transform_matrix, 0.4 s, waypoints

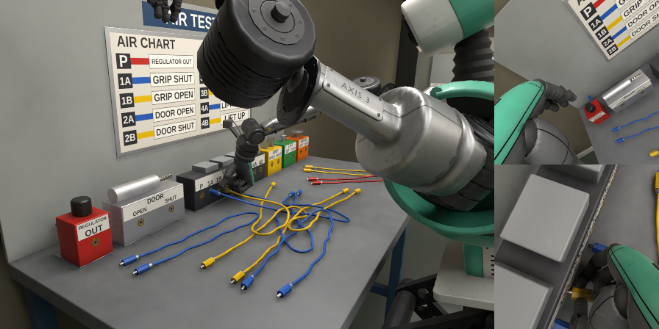R 674 -83 33, 43 53 -73, 6 -82 -57, 0, tips 12 37 104, 18 57 108, 7 45 62, -10 43 56, -22 42 51. L 468 238 488, 0 0 -100, -100 0 0, 96, tips 15 12 123, 21 -106 124, 4 -106 125, -13 -107 122, -28 -104 102. Base. Camera 39 727 404, 54 -80 -27, -83 -56 0
right matrix: 0.901 0.059 0.430 0.674 -0.200 -0.823 0.532 -0.083 0.385 -0.566 -0.729 0.033; gripper: 0.000; thumb: 0.012 0.037 0.104; index: 0.018 0.057 0.108; middle: 0.007 0.045 0.062; ring: -0.010 0.043 0.056; little: -0.022 0.042 0.051
left matrix: 0.000 -1.000 -0.001 0.468 -1.000 0.000 0.001 0.238 -0.001 0.001 -1.000 0.488; gripper: 0.096; thumb: 0.015 0.012 0.123; index: 0.021 -0.106 0.124; middle: 0.004 -0.106 0.125; ring: -0.013 -0.107 0.122; little: -0.028 -0.104 0.102
base: 0.000 0.000 0.000

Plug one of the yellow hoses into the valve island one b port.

right matrix: 0.899 0.066 0.432 0.679 -0.196 -0.822 0.534 -0.079 0.391 -0.565 -0.727 0.038; thumb: 0.021 0.060 0.090; index: 0.024 0.032 0.090; ring: -0.010 0.043 0.055
left matrix: 0.000 -1.000 -0.003 0.470 -1.000 0.000 0.000 0.239 0.000 0.003 -1.000 0.487
